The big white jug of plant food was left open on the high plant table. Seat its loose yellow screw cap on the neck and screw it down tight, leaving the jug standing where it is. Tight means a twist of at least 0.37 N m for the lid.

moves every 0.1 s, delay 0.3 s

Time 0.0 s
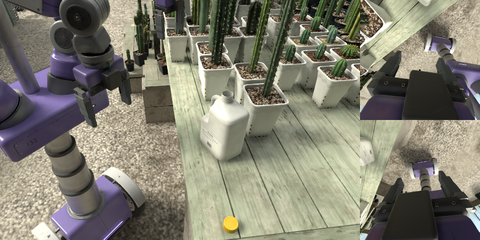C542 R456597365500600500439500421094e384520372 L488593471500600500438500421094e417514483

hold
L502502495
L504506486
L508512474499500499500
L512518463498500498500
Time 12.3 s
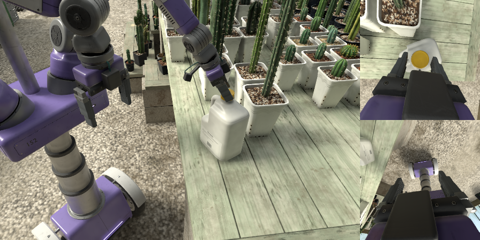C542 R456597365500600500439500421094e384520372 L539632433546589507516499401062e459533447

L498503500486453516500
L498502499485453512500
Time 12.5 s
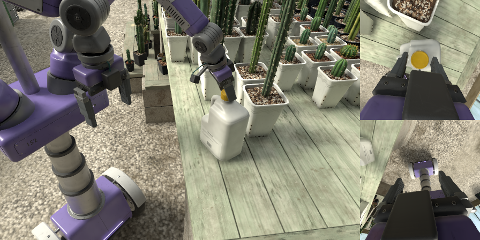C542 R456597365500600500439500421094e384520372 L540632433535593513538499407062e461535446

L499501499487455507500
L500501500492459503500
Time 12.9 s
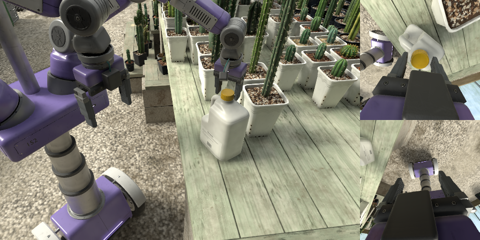C542 R456597365500600500439500421094e384520372 L539633433504600506589499454062e469546446

L500501500500474500460
L500501501500485500460
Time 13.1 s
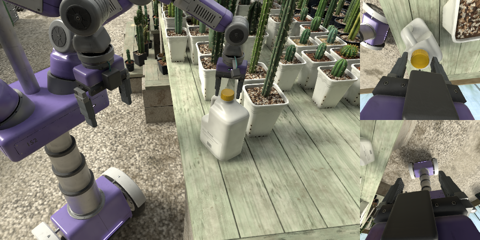C542 R456597365500600500439500421094e384520372 L539633433500600500599500484062e470547447

L500500500500495500460
hold
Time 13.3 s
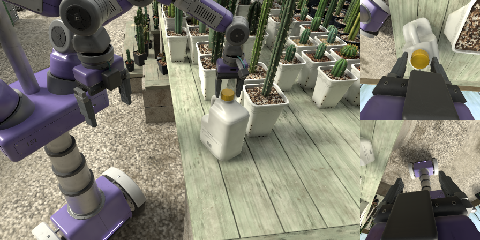C542 R456597365500600500439500421094e384520372 L539634433500600500600500509062e471547446

L500500500500500500460
L500500500500500500490
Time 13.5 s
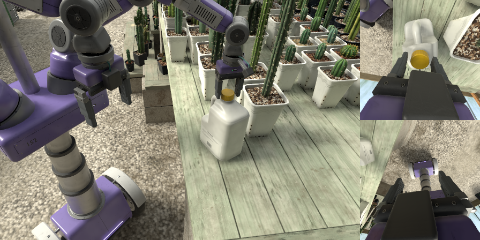C542 R456597365500600500439500421094e384520372 L539634433500600500598500522062e471547446

L499500500500500500490
L499500500500500500490
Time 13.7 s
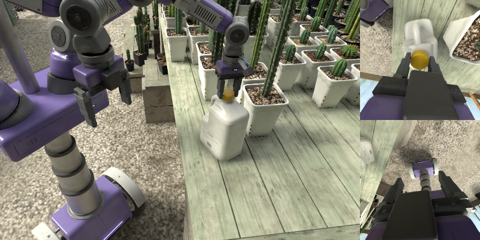C542 R456597365500600500439500421094e384520372 L539634433500600500598500522047e471547446

hold
hold
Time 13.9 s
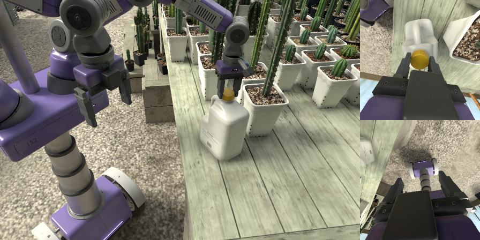C542 R456597365500600500439500421094e384520372 L539634433500600500597500522047e471547446

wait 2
L500501500
L500504500
L500507500500503500500
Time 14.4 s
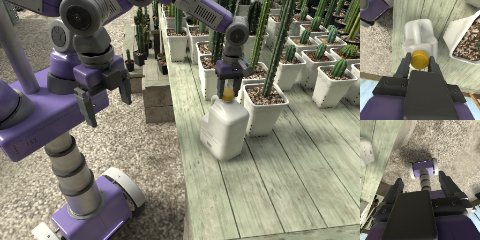C542 R456597365500600500439500421094e384520372 L539634433500600500597500522047e470547446

L500509500500509500500
L500510500500518500500
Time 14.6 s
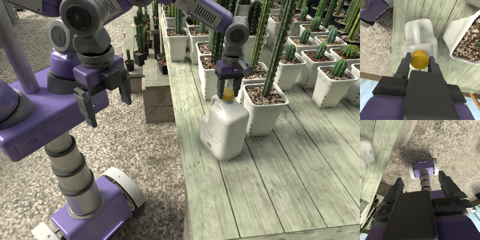C542 R456597365500600500439500421094e384520372 L539634433500600500597500522047e471547446

L500511500500529500500
L500512500500538500500
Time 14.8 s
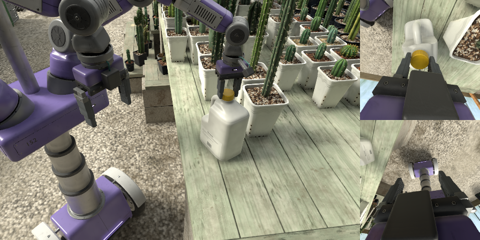C542 R456597365500600500439500421094e384520372 L539634433500600500598500519047e471548446

L500512499500544500500
L500512499500547500500
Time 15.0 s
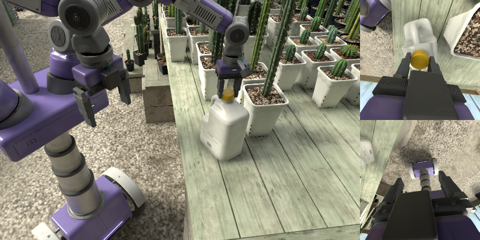C542 R455597365500600500439500421094e384520372 L539634433500600500600500509047e471548446

L500513499500549500500
L500513499500549500500
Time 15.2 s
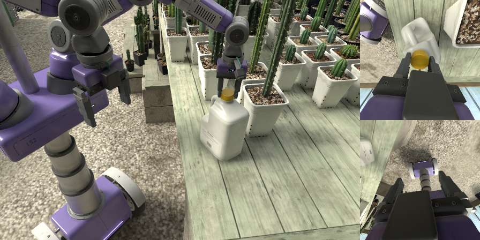C542 R455597365500600500439500421094e384520372 L539634433500600500597500474047e472548449

L500512499500549500500
L500512499500549500500
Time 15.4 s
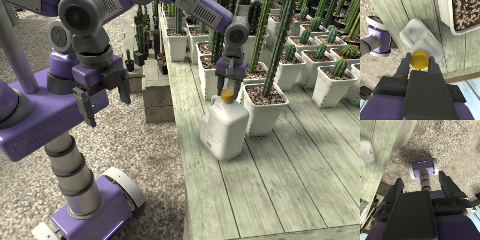C542 R455597365500600500439500421094e384520372 L539634433500600500582500442047e472548450

L500513499500549500500
L500513499500549500500
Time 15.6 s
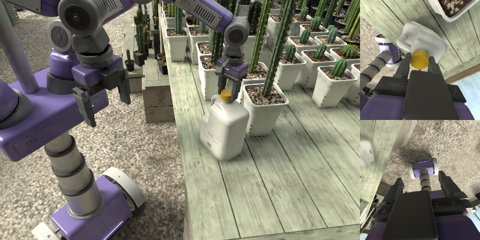C542 R455597365500600500439500421094e384520372 L539634433500600500563500423047e472548451

L500513499500549501500
L499513499500549501500
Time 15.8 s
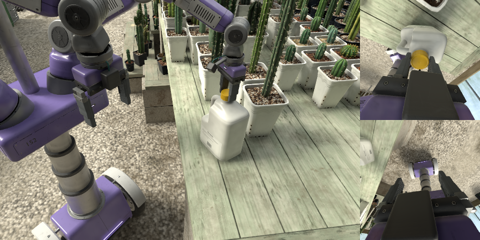C542 R455597365500600500439500421094e384520372 L539634433500600500532500405047e472549453

L499513499500549501500
L499513499500549501500
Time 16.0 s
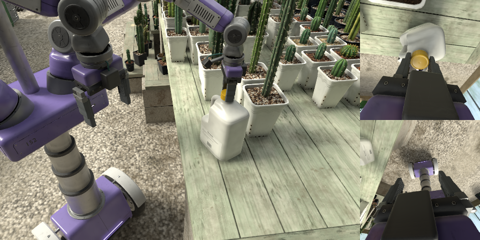C542 R455597365500600500439500421094e384520372 L539634433501600500488500401047e473549456

L499513499500548501500
L499513499500548501500
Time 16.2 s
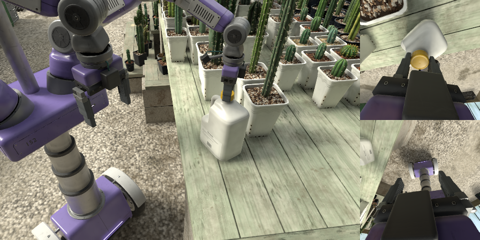C542 R455597365500600500439500421094e384520372 L539634433501600500462500408047e473549457

L499513499500549500500
L499513499501549500500
